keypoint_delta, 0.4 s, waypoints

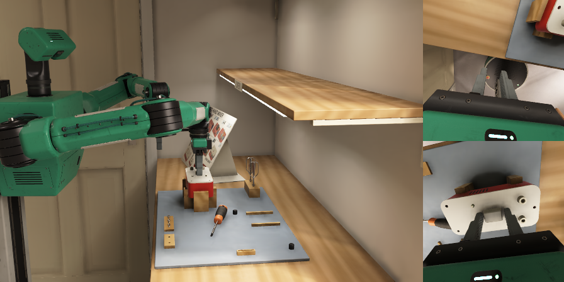R -49 452 1608, -1 100 -1, -11 1 99, 43. L -205 399 1776, 0 100 0, 11 0 -99, 26. Base. Camera 577, 0 21 98, 100 1 0

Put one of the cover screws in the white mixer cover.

R501492501498500503498500493 L501500499498500501498500501 B500500500
